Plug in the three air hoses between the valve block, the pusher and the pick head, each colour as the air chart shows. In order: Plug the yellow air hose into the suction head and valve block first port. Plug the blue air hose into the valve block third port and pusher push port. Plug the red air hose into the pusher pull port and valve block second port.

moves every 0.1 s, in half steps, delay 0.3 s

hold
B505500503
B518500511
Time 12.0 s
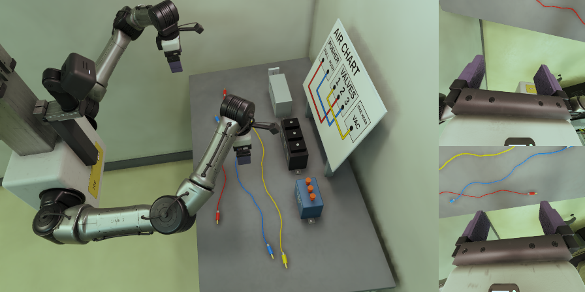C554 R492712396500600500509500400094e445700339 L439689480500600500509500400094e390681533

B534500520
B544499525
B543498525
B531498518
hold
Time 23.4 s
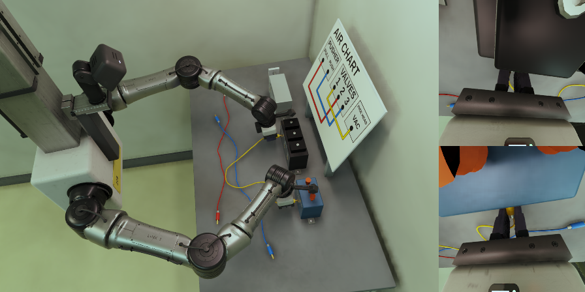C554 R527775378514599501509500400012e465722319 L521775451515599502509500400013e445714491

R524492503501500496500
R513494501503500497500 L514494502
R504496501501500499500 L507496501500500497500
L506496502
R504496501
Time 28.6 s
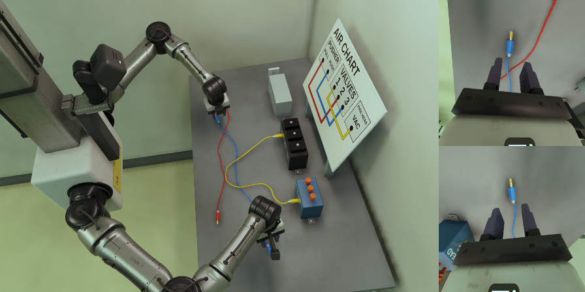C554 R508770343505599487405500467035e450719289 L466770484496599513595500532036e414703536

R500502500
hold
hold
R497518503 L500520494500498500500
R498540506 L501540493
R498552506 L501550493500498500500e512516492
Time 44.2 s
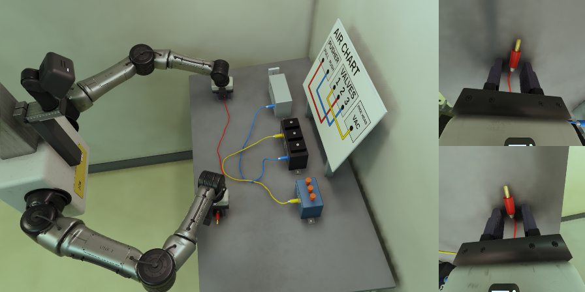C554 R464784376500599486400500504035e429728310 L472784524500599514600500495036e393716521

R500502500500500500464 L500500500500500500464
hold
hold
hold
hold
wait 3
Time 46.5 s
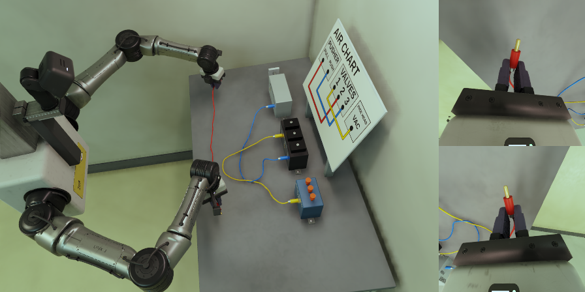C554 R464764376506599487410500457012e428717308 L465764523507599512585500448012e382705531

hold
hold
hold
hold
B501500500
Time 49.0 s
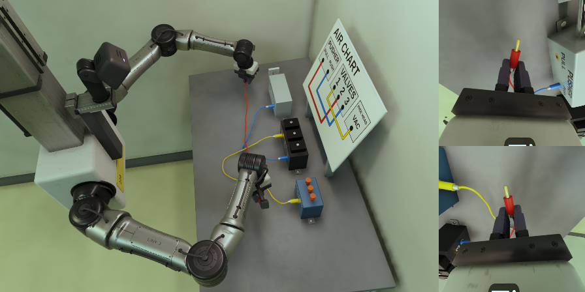C554 R501764380506599487410500457012e465717311 L501764526507599512586500448012e419705534

R500500518500490500500 L501502496500508500500
R501500541500478500500 L502506491500518500500
R503500559500468500500 L504508487500524500500
R502502566500464500500 L505508486500526500500
R503502569500464500500 L505510483500528500500
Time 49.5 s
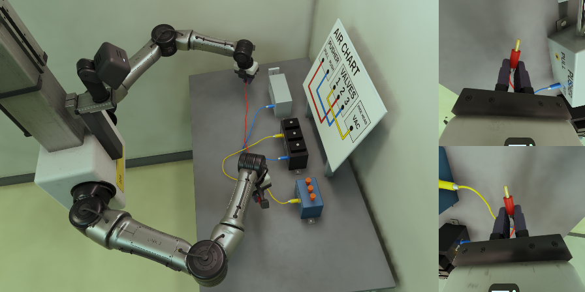C554 R501764382506599488412500452012e467717314 L502765526508599511584500445012e419706534

R503502569501464499500 L505510483500530500500
R505502569501462499500 L503508484500530500500
R505504569501462499500e512498559 L505508486500530500500
R507504570500462500500e511494563 L506510484500530500500
R507504570500462500500 L506512484500528500500e504500496
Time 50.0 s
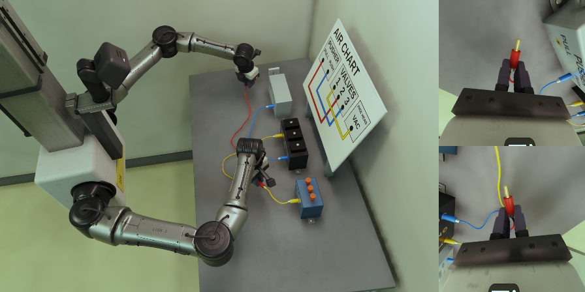C554 R502765399510599490432500427012e471718328 L503767522510599509567500426012e419707534

R510506567500462500500 L506510484500528500500
R511506569501464499500 L508508485500530497500
R512510567501464499500 L508512485500530500500
R512510567501462499500 L508512488500528500500
R518514564500462500500 L509512487500528500500
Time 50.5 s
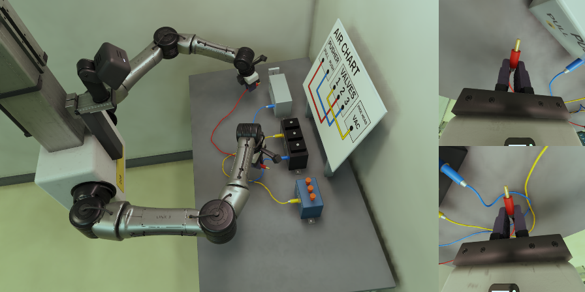C554 R505766417513599494460499408012e473718344 L504769518512599506546500411012e420708533

R522516562500464500500 L509512490500528500500
R526518552501468499500 L509510492500526500500
R526518540501472499500 L510508495500522500500
R523518523500478500500 L507506495500516497500
R518516513500484500500 L505506497500512500500
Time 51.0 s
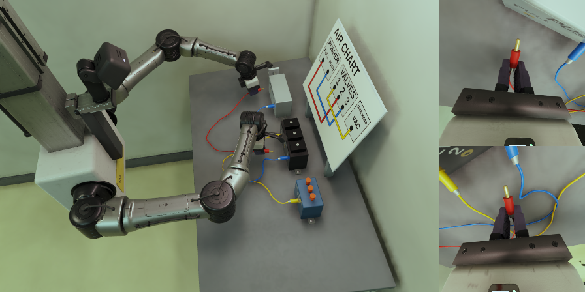C554 R509770434514599499493500400012e472720361 L506773515513599503521500402012e422711532

R512510505501490499500 L503504500500508500500
R509504502
R506502500500498500500
hold
hold
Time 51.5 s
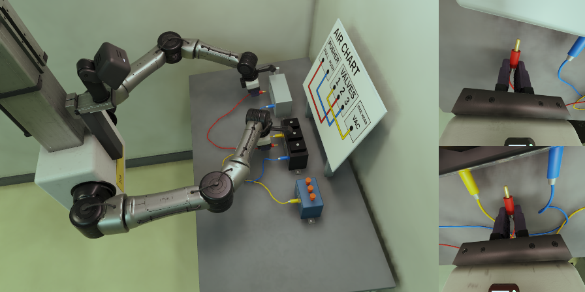C554 R514774439514599501508500400012e471723366 L508774514514599501509500400012e423712531

hold
R511502494 L511504512
R521504489 L520506523
R524504492 L522504520
R520502499 L520500507
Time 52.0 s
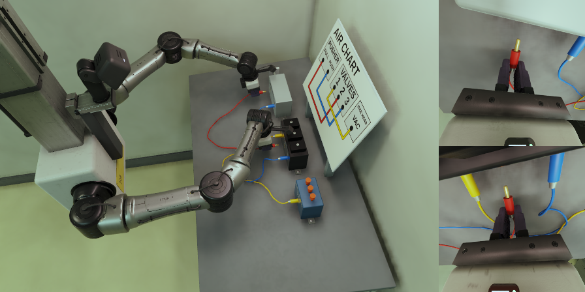C554 R515774439514599501509500400012e471723366 L509774515514599501509500400012e424713531

R517500502 L518500500
R520500502 L520500502
R523500502 L521498503
R524498503 L526498504501500499500
R529494504500500497500 L529496504501500496500
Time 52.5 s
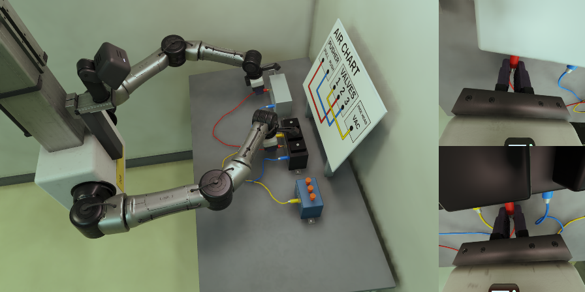C554 R520775438513599501509500400012e470723369 L514775517514599501509500400012e427714527

R531494504501500496500 L531494504e517498481
R529492504 L530492505500500494500
hold
R513494504 L516494503501500496500
R504494501 L509494502501500499500
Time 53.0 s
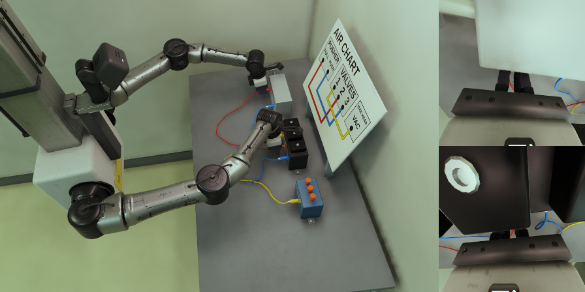C554 R524775438514599501508500400012e469723373 L517775518514599501509500400013e431715523

R504494501501500499500 L509496502
R504496501 L509496502
R504496501
hold
L507496501
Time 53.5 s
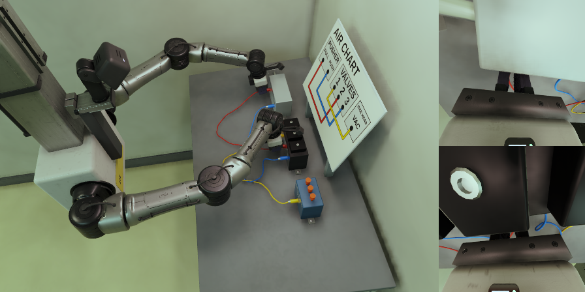C554 R524775438514599502508501400012e469723372 L517775518514599501509500400012e431715523

R500496500 L504496501
R497498500 L499498501
L497498500
hold
R497498500
hold
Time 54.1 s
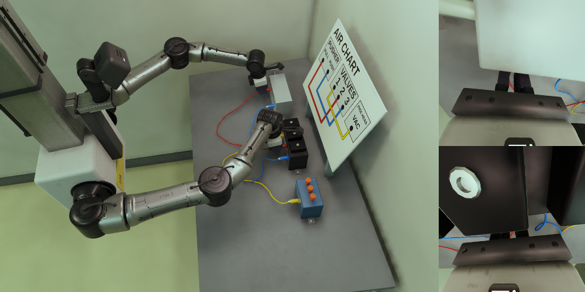C554 R524775438514599502508501400012e470724371 L517775518515599501509500400012e430715524

R497498500500500500523 L497498500500500500523
hold
hold
hold
hold
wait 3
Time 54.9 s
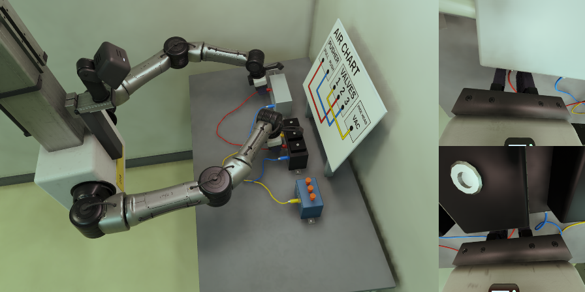C554 R523774438514599502509501400029e469723371 L516775518515599501509500400031e429714525

R497496500e503488500 L499496499
R483474498e508478485 L484474499
R469448496 L467450498
R453430496 L450430496e453454544
R440424495 L442424493e447450544
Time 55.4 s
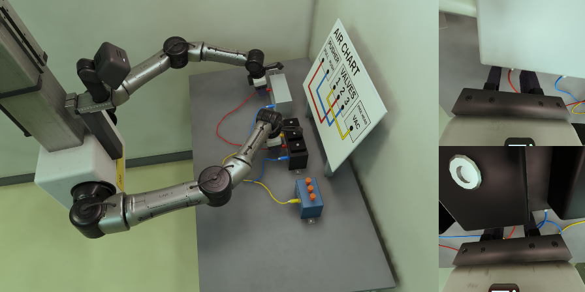C554 R522773438514599502509500400035e470721370 L515773517515599501509500400035e428713526

R437424495 L437426495e444452541
R442434493499500501500 L443436495e451464534
R453448496 L453450496
R466464496 L466462496
R483482498 L480482498
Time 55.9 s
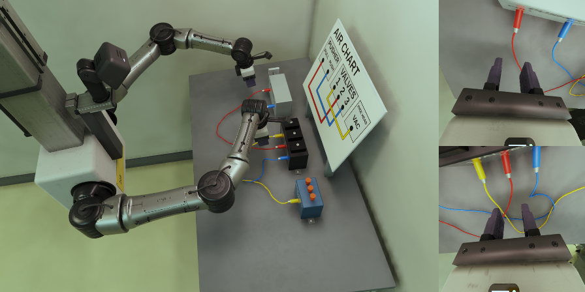C554 R508754437515599502509501400035e472711360 L501755516515599502509500400035e415702537

hold
R500498500 L500500500500500500500
hold
hold
hold
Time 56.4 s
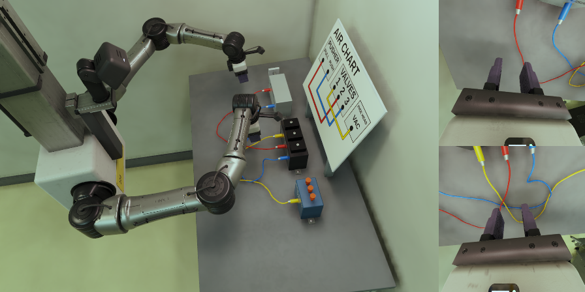C554 R503749436514599502509500400035e472709358 L496750516515599502509500400035e411700539

hold
hold
hold
hold
hold
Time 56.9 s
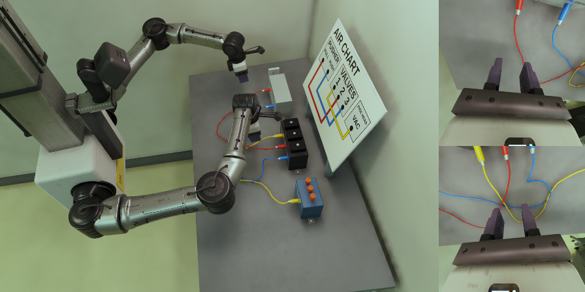C554 R503749436514599501509500400035e472709358 L496750516515599502509500400035e411700539

hold
hold
hold
